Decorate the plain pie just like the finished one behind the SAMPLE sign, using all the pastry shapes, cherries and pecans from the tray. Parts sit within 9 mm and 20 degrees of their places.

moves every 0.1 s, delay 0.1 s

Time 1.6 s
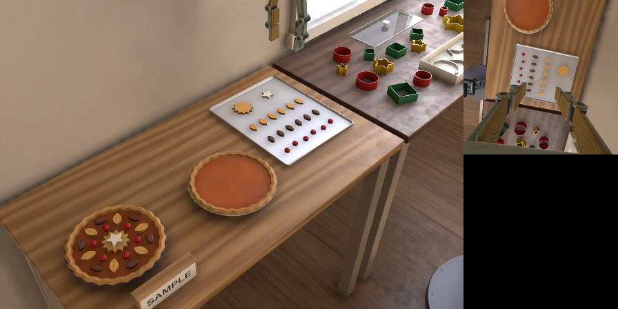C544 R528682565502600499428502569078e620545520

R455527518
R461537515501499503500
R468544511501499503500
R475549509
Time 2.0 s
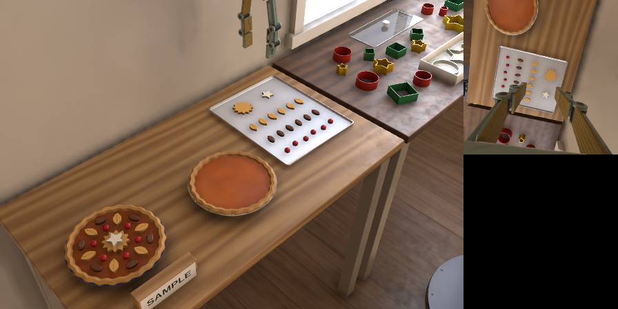C544 R511696571502600499427502568078e606562526

R482552507501499503500
R486554506501498502500
R490554504
R493552503
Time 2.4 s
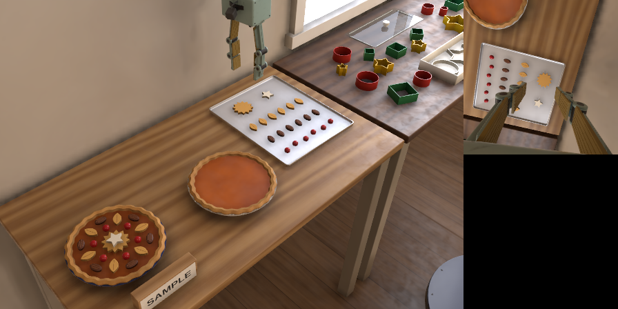C544 R505718574502600499425503566078e596576531

R497546501501499503500
R498538501
R500526500501499502500
R500517500
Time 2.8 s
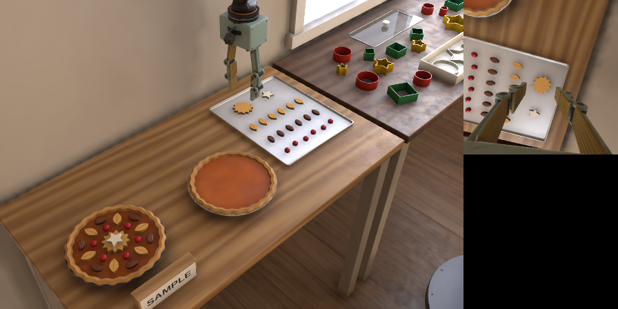C544 R503734574501600499424501565078e592584533

R500509499
R500504500
hold
hold
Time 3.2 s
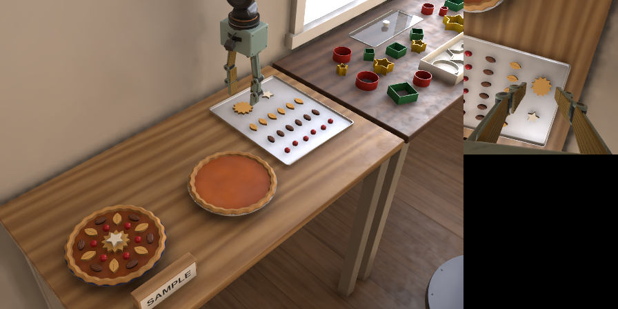C544 R504736574500600500424500565078e591585533

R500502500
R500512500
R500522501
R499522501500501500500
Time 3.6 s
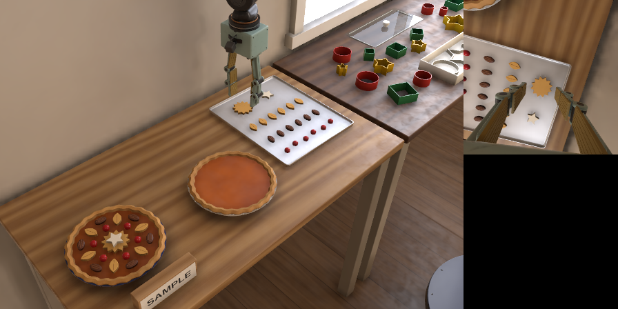C544 R504741574500600500424500565078e590588533

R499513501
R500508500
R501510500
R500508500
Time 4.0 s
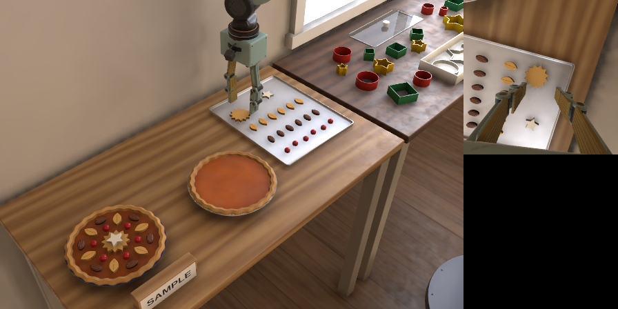C544 R504746575500600500425500566078e589591534

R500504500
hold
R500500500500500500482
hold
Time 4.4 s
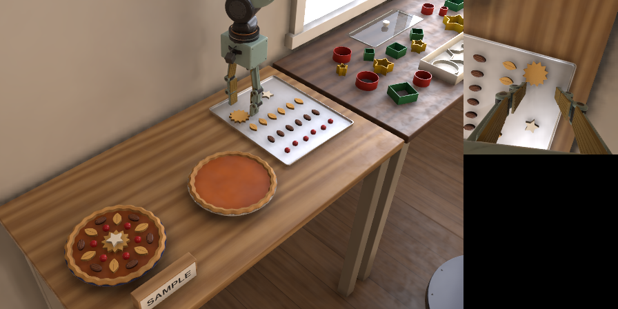C544 R504747575500600500425500566078e589591534

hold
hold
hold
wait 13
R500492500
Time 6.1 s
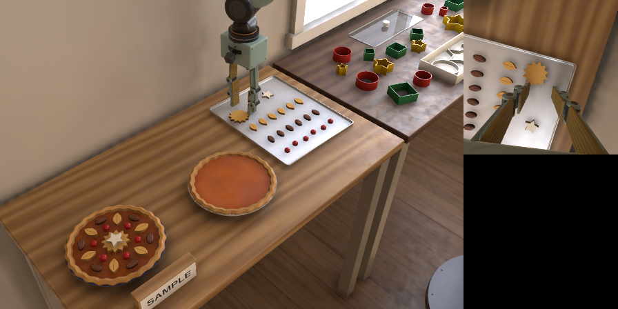C544 R503747575500600500425500566060e589591534

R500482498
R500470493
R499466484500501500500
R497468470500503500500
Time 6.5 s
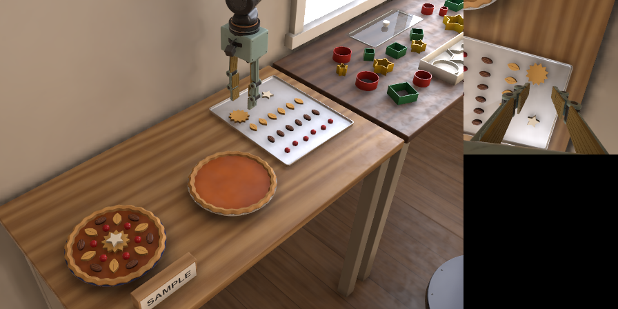C544 R503737572499600500425500566060e591584531

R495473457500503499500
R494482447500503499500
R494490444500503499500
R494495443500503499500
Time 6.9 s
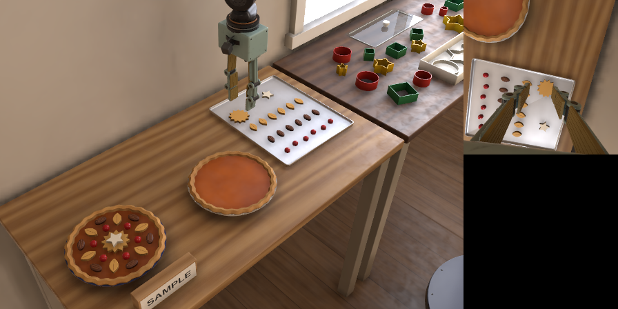C544 R501728552499600501428499570060e592575518

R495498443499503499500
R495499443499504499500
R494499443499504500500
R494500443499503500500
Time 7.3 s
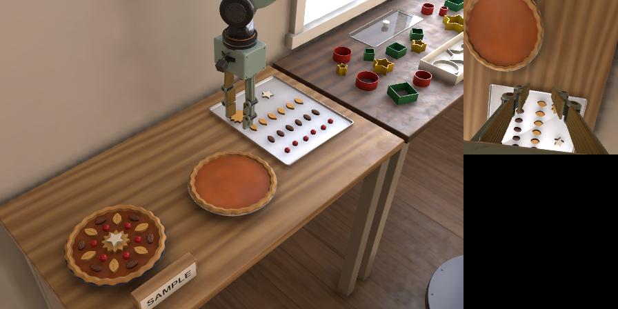C544 R499728528499600501432499574060e591571504

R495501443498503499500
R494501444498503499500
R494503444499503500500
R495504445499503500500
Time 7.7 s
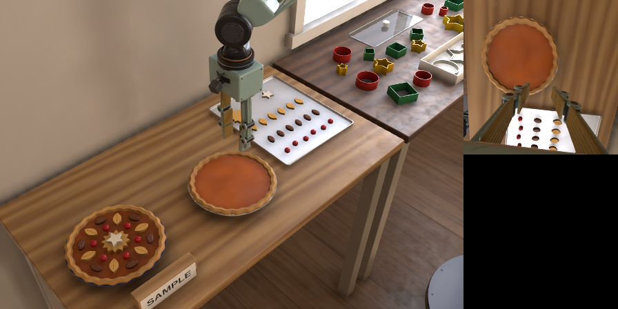C544 R497728504500600501436499577060e589570490

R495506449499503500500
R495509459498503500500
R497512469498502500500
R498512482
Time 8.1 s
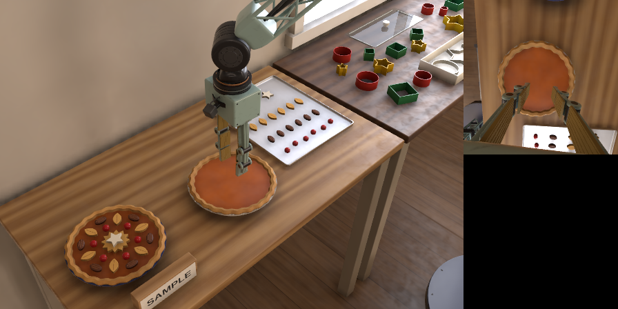C544 R496732487500600501439499579060e586571480

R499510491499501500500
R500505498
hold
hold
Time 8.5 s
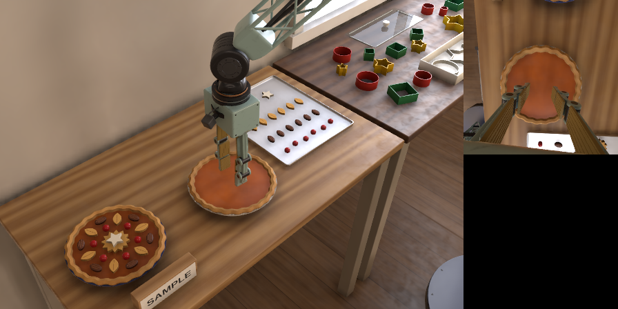C544 R496734484500600501440500580060e585573479

hold
R500494505500499500511
R500488511500498500500
R501485523499497500500
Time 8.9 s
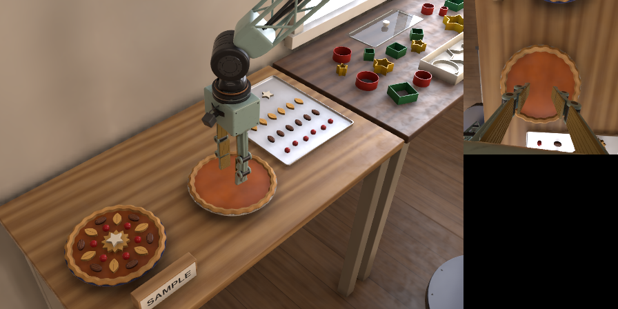C544 R496732486500600500439500579064e586572480

R503489534499497500500
R503493544500497500500
R503494550500496500500
R503497553500496500500
